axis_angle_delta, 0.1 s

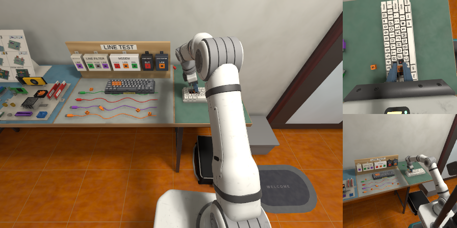R 695 77 62, 3 -35 -94, -100 -8 0, 15. Base. Camera 1 157 635, 65 6 -76, 9 -100 0

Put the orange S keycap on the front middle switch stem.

position: -0.2 0.1 -0.8; rotation: 0.02 0.05 1.00 0.4; gripper: 1.2
